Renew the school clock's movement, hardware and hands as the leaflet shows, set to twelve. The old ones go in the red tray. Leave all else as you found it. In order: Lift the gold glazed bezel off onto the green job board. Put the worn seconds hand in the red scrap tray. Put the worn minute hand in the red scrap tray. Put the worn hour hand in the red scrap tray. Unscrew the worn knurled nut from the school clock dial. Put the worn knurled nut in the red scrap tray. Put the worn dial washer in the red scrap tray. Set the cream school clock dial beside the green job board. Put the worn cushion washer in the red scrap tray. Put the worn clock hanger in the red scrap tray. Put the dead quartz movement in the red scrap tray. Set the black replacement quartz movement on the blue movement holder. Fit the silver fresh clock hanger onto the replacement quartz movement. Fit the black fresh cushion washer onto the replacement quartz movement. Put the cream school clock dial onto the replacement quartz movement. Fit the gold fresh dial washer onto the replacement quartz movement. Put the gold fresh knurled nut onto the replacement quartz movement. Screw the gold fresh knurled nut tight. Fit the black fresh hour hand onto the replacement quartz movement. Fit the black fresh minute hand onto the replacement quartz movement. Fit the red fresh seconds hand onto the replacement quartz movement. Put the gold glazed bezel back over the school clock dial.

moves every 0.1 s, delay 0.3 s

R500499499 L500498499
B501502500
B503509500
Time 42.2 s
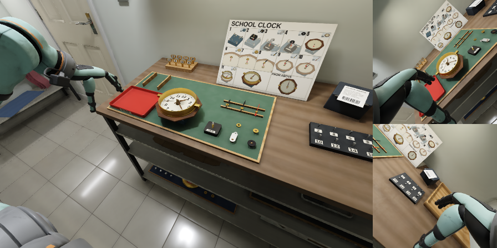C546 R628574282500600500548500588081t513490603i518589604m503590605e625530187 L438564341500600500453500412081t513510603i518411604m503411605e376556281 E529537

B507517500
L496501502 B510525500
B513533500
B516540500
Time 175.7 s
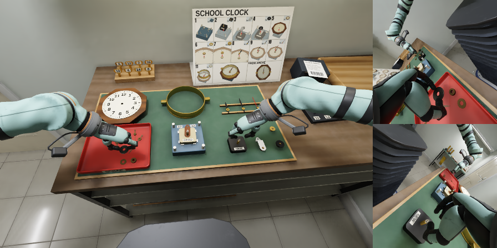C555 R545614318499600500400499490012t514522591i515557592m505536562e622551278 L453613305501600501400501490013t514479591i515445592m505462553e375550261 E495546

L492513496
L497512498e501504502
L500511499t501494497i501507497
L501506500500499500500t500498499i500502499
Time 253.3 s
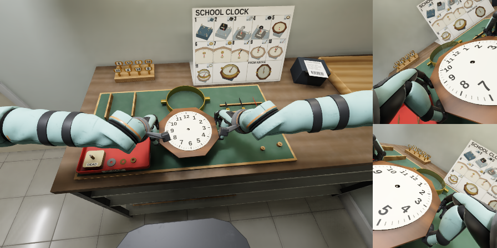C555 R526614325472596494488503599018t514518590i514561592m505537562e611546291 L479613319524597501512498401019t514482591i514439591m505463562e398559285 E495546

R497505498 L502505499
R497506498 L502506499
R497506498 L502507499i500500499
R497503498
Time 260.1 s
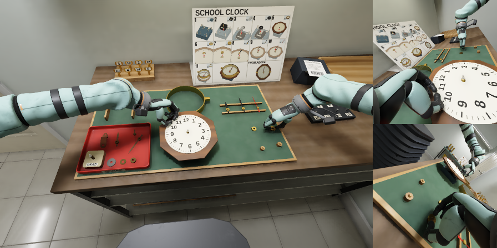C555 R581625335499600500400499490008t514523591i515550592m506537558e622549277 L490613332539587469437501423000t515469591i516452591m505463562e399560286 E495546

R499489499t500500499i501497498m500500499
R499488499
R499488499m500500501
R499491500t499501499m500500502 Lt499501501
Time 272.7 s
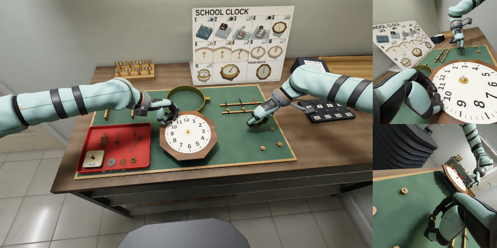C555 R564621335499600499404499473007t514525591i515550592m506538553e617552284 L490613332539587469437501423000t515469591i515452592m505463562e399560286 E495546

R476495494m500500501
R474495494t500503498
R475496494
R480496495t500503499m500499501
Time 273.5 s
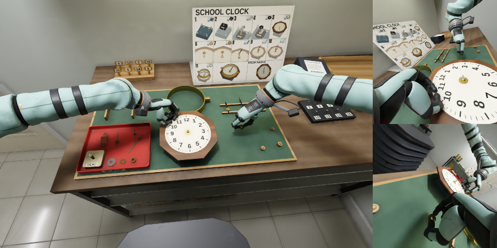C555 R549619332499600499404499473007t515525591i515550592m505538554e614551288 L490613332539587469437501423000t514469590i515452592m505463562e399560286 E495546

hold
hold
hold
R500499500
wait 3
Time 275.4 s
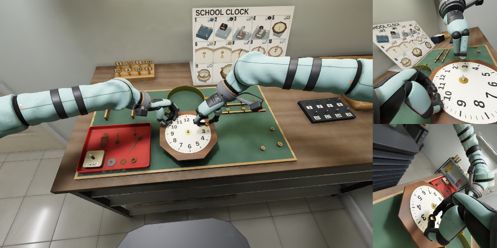C555 R514606324500600499404500473006t515525591i515550592m505537556e600545299 L490613332539587469437501423000t515469591i515452592m505463562e399560286 E495546

R492503497
hold
hold
hold
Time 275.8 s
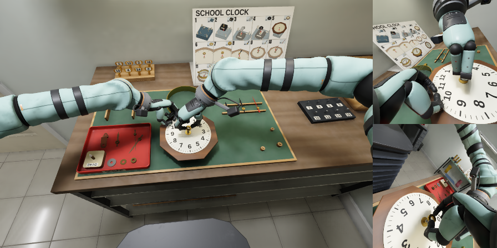C555 R502607322500600499404499473006t515525591i515550592m505537556e590546305 L490613332539587469437501423000t515469590i515452592m505463562e400560286 E495546

R500498500496500497500
R500498501493500494500 Li500500499
R500498500495500496500
hold
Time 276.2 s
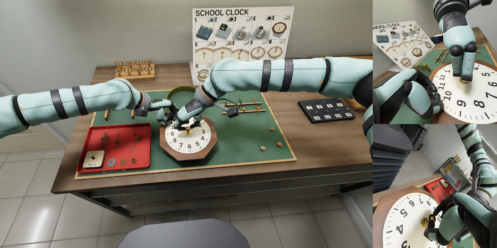C555 R502607322500600499404499473006t515525591i515550592m505537556e590546305 L490613332539587469437501423000t515469590i515452592m505463562e399560286 E495546

hold
R500499499 Li500500501
Lt499501500
R500500499
R500503499
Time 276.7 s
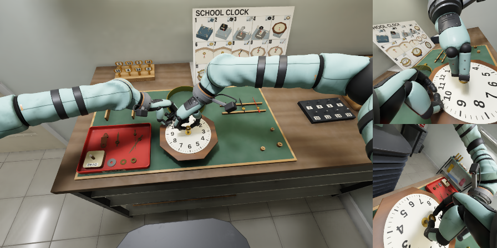C555 R502607322505600493404502473006t515525591i515550592m505537556e587546306 L490613332539587469437501423000t515469590i516452591m505463562e399560286 E495546

R500505499
R500506499
R500505499
R500504499
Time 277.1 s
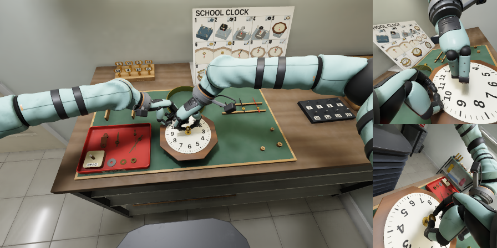C555 R502608322505600493404502473006t515525591i515550592m505537556e587546306 L490613332539587469437501423000t514469590i516452592m505463562e399560286 E495546

R501502499
R501501499
Li499500500
R500500499 Lt499500501
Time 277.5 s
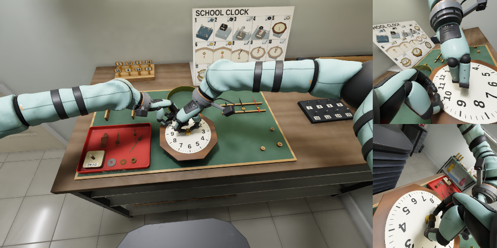C555 R502611322505600493404502473006t515525591i515550592m505537556e587548306 L490613332539587469437501423000t514469590i516452592m505463562e399560286 E495546

R500500499
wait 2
R500500499504500503500t499505497i501495497m500500501
R501500499508503505500t500508496i502492495m500501500
R501500499506520503500t500509496i502491495m500501498 Lt500501500
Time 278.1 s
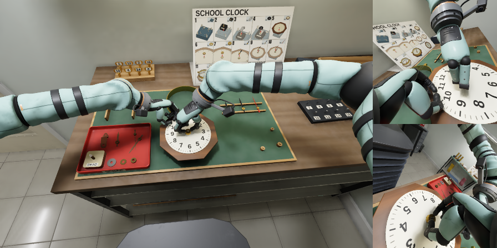C555 R502612322505600493404502473006t515525591i515550592m505537556e587549306 L490613332539587469437501423000t514469590i515452592m505463562e399560286 E495546

R501501500502537501500i502490495
R501500499501542500500m500500498
R501501498500540500500e505498498
R501501498500541501500e508526497 Lt501500500
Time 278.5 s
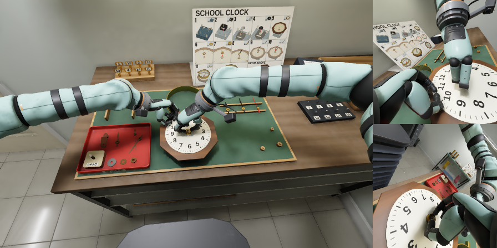C555 R502612323500600500401500486006t515525590i516551592m505538555e591547305 L490613332539587469437501423000t514469590i515452592m505463562e399560286 E495546

R501501499500546501500
R501500499501550501500 Li500500499
R501500499501553500500 Li500500499
R501500499501553500500 L500499499i500500501
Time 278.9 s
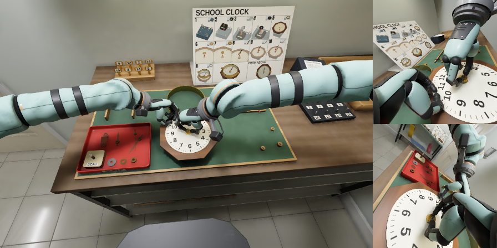C555 R503611322501600500412501547006t514525590i516551592m505538554e594545303 L490613332539587469437501423000t515469590i515452592m505463562e400560286 E495546

R500500498501552500500 Lt499500501i500500501
R500500498501547499500t501506498i501493497m500500499
R500500499501527499500t500502499i500498499m500500499
R500500499t500499500i500501500m500500501
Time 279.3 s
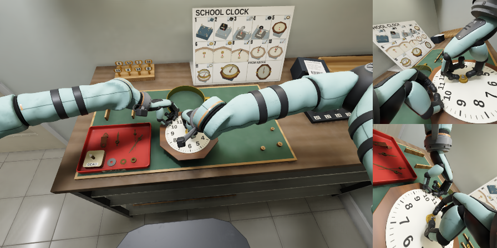C555 R503611323499600500470500595006t514525590i516550592m505538554e584551307 L490613332539587469437501423000t515469590i515452591m505463562e399560286 E495546

R500500499501500499500t500498500m500500501
R500500499500493499500t500497500i500502500
R500500499500474500500t500497500i500503500
R500499500500457500500e542511488
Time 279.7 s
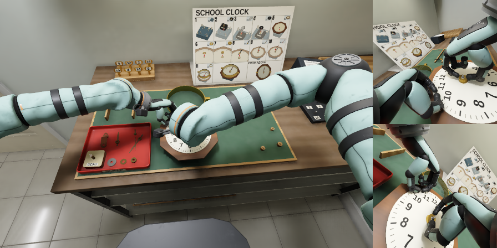C555 R504611322500600501513499599006t514525590i516551592m506538553e572549311 L490613332539587469437501423000t515469590i515452592m505463562e400560286 E495546

R501499500500449500500t500501500i499503500m500500502
R500498499500447501500t501501500m500499504
R500498499500447501500m500500505
R500499499499448501500m500500505
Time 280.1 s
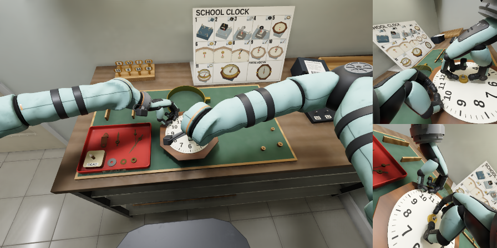C555 R503612322501600500477500597011t514522590i516554592m505538554e581552308 L490613332539587469437501423000t515469590i516452592m505463562e400560286 E495546

R499498500499451501500m500500504
R499497501500454501500t500501500m500499503
R498498501500453501500e494512503
R498498499499450501500m500500501
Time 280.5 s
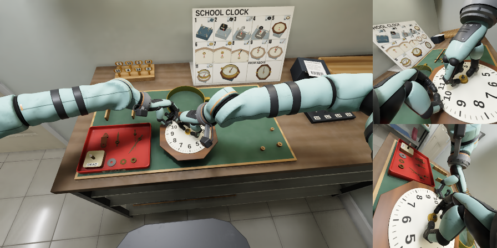C555 R503613322501600500414501552011t514523590i515556592m505537559e594549303 L490613332539587469437501423000t515469590i515452592m505463562e399560286 E495546

R499497498498448501500
R499497498499448501500 Lt499501501
R498498497499448501500
R499499497499448500500
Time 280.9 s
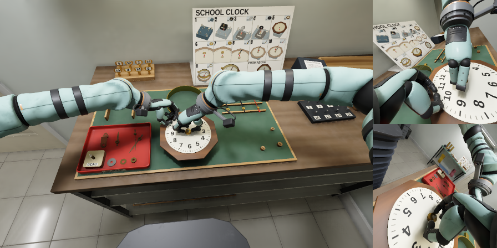C555 R503612322501600501402501481010t514524590i515556592m505536562e591551304 L490613332539587469437501423000t515469590i515452592m505463562e399560286 E495546

R499499498500448499500
R500498498501449499500t500501500i500498499
R500498498501466499500t500503501i500495500
Rt500499500i500495500 Lt499502500
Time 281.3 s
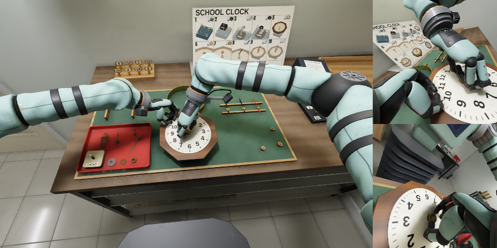C555 R502612322499600499445499417010t514524590i515556592m505537562e576557309 L490613332539587469437501423000t515469591i515452592m505463562e399560286 E495546

R501498499500500499500t500499500i500495500 Lt499502500
R502499499500502499500t500501499i500499499e498497501
R501499499500502499500t501506498i501497497m500500498
R500499499500504500500t501509497i502494496m500500497
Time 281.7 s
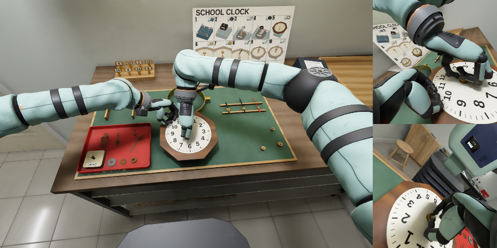C555 R502612321499600499491499400007t515524591i515552592m505537562e564556311 L490613332539587469437501423000t515469590i515452592m505463562e400560286 E495546

R500499500501520500500i501494497
R501499500501539500500m500500497
R501499500500549500500
R501499500500552501500t501508497i501493497m500500497e542499489
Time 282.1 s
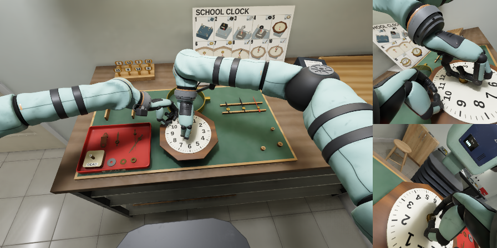C555 R502612321500600499487499401006t515525590i516551591m506537560e564555311 L490613332539587469437501423000t514469590i516452592m505463562e399560286 E495546

R501499500500552501500 Lt500500501
R501499500500552501500
R502500500500551501500t501509496i502492496m500500498
R502500500500550500500
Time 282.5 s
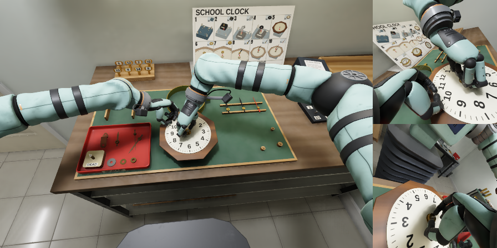C555 R502612322500600500427500431006t515525590i515551591m506537557e581556308 L490613332539587469437501423000t514470590i516452592m505463562e399560286 E495546

R502500499500548500500
R501500498500545501500m500501498e507502497
R501500498501545501500
R501500499501549501500
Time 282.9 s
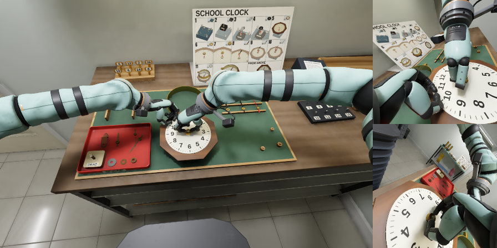C555 R503612323501600500400501502006t515526590i516551591m506537555e593548304 L490613332539587469437501423000t514469590i516452592m505463562e399560286 E495546

R501500499501552501500
R500500499501552500500
R500499499501552499500 Lt500500499
R500499498501552499500
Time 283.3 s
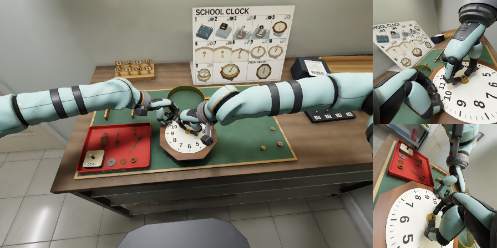C555 R503612322500600500426500567006t515526590i516551591m506538553e593551303 L490613332539587469437501423000t515469590i516452592m505463562e399560286 E495546

R500499498502541499500t500506498i500495499
R499499499502520499500t500501500i500499500
R500499499501504499500t500499500i500501500 Lt500500501
Rt500498500i500502500
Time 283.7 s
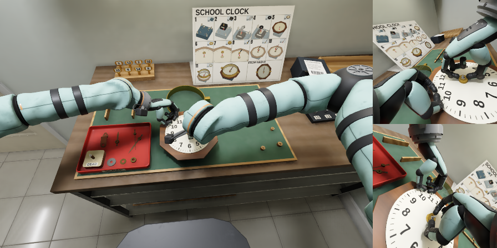C555 R504612322499600499496501600006t515526590i516551591m506538553e578553309 L490613332539587469437501423000t515469590i516452592m505463562e399560286 E495546

R500500500500488500500t500497500i500502500
R499499500500468500500t500498500i500502500
R500499500500454500500
R501499500500449500500i499502500m500499503
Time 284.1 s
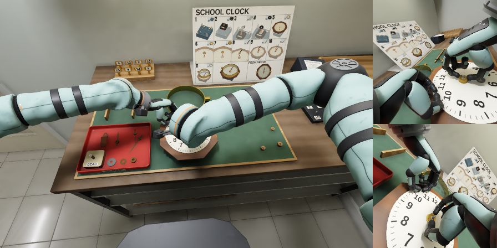C555 R504612322500600501512499599007t514525590i516551591m506538553e573551310 L490613332539587469437501423000t515469590i516452592m505463562e399560286 E495546

R500498499500447501500t500501500m500499505e536494485
R499498499500447501500m500499506 Li499499500
R499498499500448501500m500500505
R499498500499450501500m500500504
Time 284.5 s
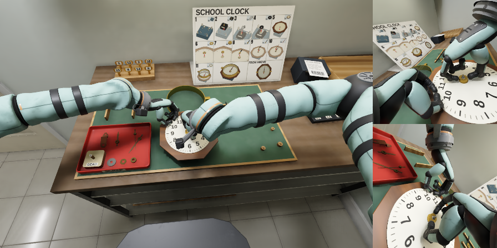C555 R503612322501600500453500588010t514523590i516554591m506537554e588555305 L490613332539587469437501423000t515469590i516452592m505463562e399560286 E495546

R499497501500452501500
R498497501500451501500 Lt499501501
R498497499499449501500
R498498497498448501500 Li500501500
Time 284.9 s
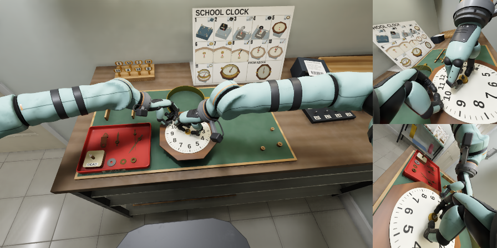C555 R503613322501600500404501529010t514524590i515555591m506536560e594549303 L490613332539587469437501423000t515469590i515452592m505463562e399560286 E495546

R498498497499447501500m500500501
R499498497499447500500i499500500
R499498497499448500500
R499498498500448500500
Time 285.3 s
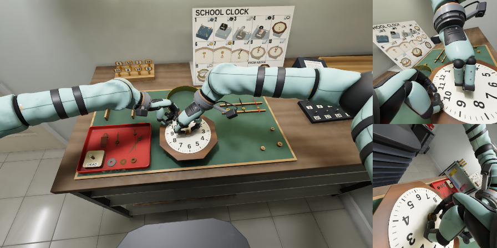C555 R502612322500600500411500455009t514524590i515555591m506536561e587554306 L490613332539587469437501423000t515469590i515452592m505463562e399560286 E495546

R500498498500454499500t500504500i500497500 Lt499501501
R500498498500475499500t500505500i500496500
Rt500499500i500495500
Rt500499500i500497500
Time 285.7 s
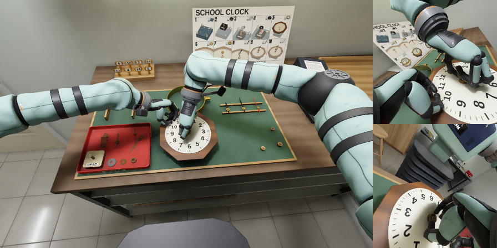C555 R502612321499600499470499405009t514524590i515555591m506536562e569557310 L490613332539587469437501423000t515469590i515452592m505463562e399560286 E495546

Rt501503498i501497498m500500499 Lt499502501
Rm500500498
Rt501505499m500500497
Ri500497499m500500497
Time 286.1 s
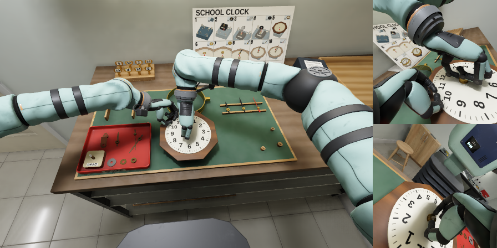C555 R502612321500600499491499400007t514524591i515551592m506536562e564556311 L490613332539587469437501423000t515469591i515452592m505463562e399560286 E495546

Rm500500497
Rm500500497
R501499498
Rm500500498
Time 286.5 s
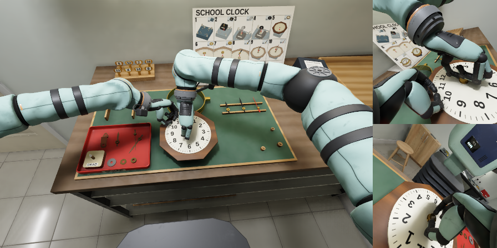C555 R502612321500600499491499400006t515526590i515552591m506537559e564556311 L490613332539587469437501423000t515469591i515452592m505463562e399560286 E495546

hold
hold
R501500499500522500500m500500501e517500498
R501500500500545500500
R502500500500552500500
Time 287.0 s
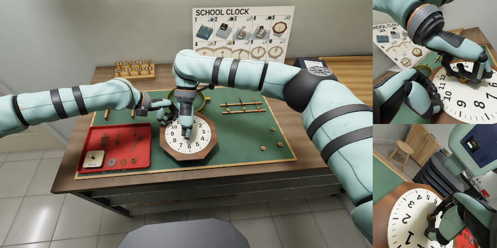C555 R502612321500600499491499400006t515526590i515551591m506537556e564556311 L490613332539587469437501423000t515469591i515452592m505463562e400560286 E495546

R502500500500552500500m500500501
R501500500501553501500
R501500501501553501500e536488488
R502500501500551501500
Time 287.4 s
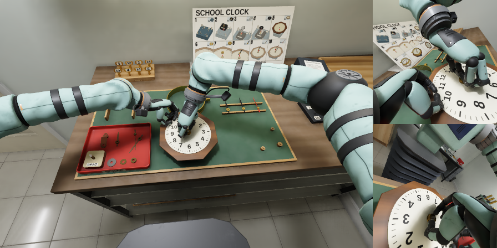C555 R502612322501600499434500425006t514526590i515552591m506537557e576556309 L490613332539587469437501423000t515469591i515452592m505463562e399560286 E495546

R502500500500550501500
R502500499500548501500e511484495
R502500498500546501500e509507495
R501501499500548501500
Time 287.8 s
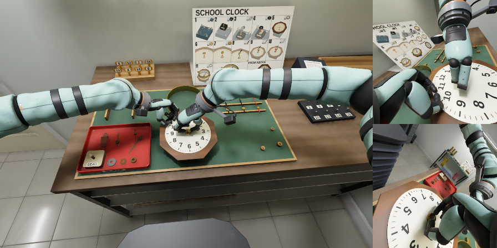C555 R503612323501600500400501494006t515526590i515552591m506537557e591550305 L490613332539587469437501423000t514469591i515452592m505463562e399560286 E495546

R501500500501551501500
R501500499502552501500
R501500499502553500500
R501500499501553500500
